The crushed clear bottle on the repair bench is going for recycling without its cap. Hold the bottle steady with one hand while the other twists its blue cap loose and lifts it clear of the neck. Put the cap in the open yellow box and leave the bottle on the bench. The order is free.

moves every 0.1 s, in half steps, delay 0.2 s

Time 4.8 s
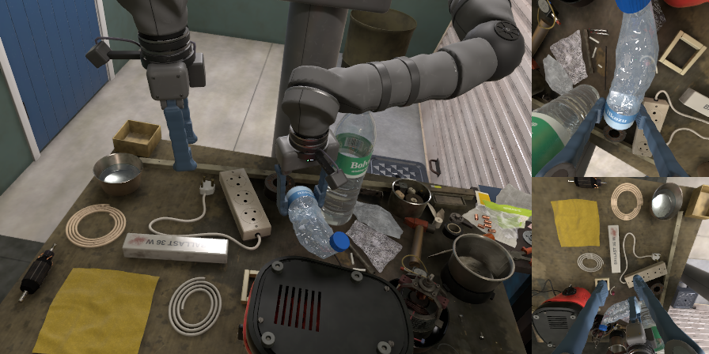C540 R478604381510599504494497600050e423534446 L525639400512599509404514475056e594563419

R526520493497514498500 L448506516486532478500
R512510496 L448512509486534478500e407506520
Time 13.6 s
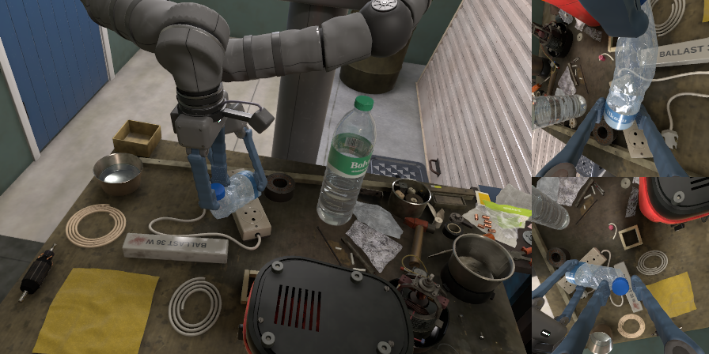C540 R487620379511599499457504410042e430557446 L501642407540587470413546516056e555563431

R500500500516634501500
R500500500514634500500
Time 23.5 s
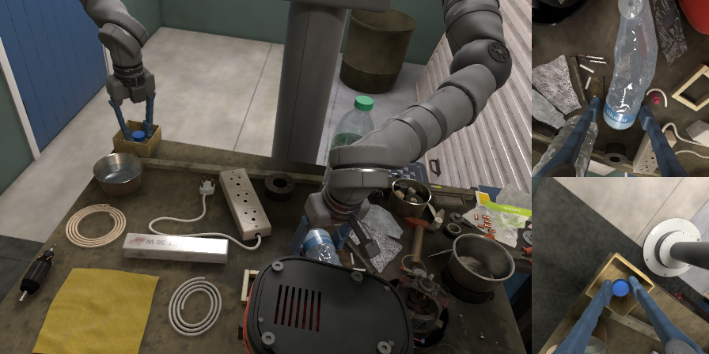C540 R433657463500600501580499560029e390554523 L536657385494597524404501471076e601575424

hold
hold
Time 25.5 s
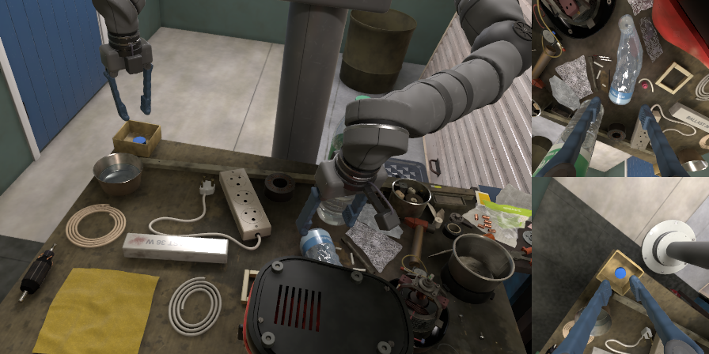C540 R433638463500600501580500560057e387538524 L537637382494597524404501471076e605565420

hold
hold
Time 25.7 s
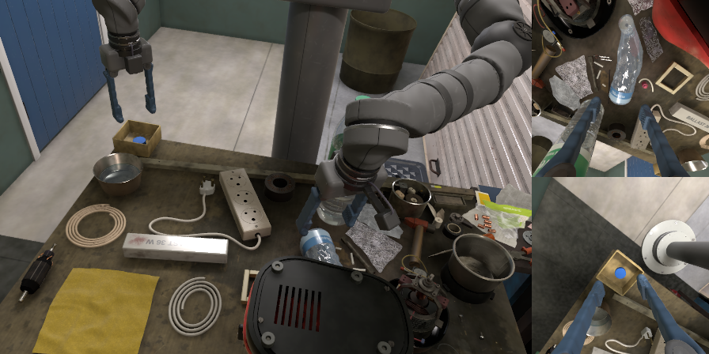C540 R433638463500600501580500560064e387538524 L537637382494597524404501471076e605565420

hold
hold
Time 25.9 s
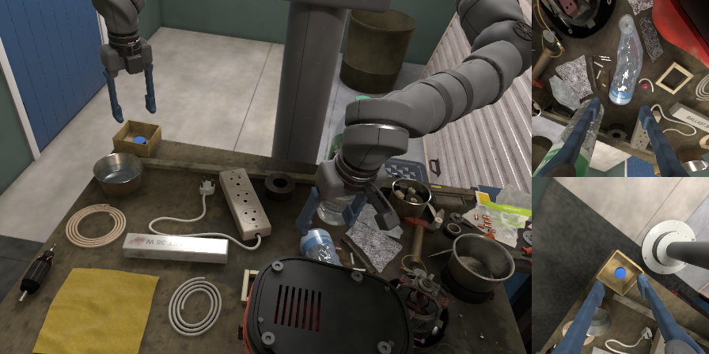C540 R433638463500600501580499560064e387538524 L537637382494597524404501471076e605565420

hold
hold
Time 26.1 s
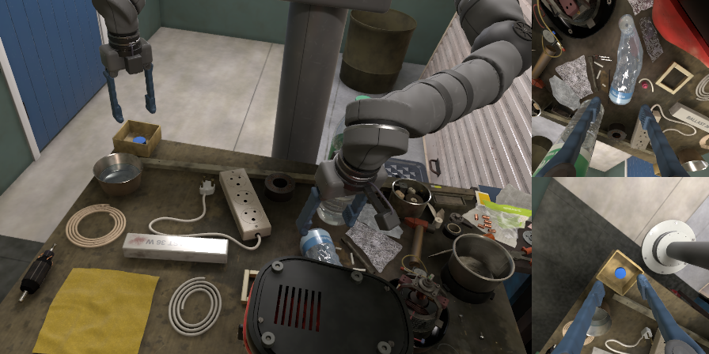C540 R433638463500600501580499560064e387538524 L537637382494597524404501471076e605565420

hold
hold
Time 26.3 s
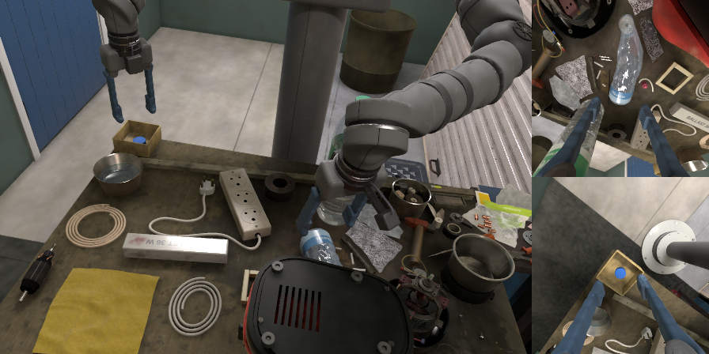C540 R433638463500600501580499560064e387538524 L537637382494597524404501471076e605565420

done
